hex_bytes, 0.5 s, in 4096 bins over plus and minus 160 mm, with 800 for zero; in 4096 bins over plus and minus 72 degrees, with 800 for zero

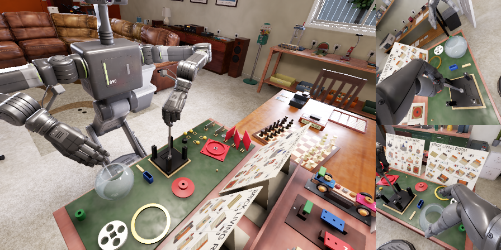R -285 435 434, 34 84 42, 78 0 -63, 96, tips 15 -12 123, 21 106 124, 4 106 125, -13 107 122, -28 104 102. L -45 437 602, 1 100 0, 45 -1 89, 0, tips 15 -42 124, 24 -53 125, 5 -51 124, -10 -43 56, -22 -42 51. Base. Camera 680, 4 59 80, 100 -7 0

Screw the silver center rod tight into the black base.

7FF8068028008008000008008008008008008008008008008008008008008008007ED7EC7FA7FC7FCE11FFF800800800800800800800800800800800800800800800800800800
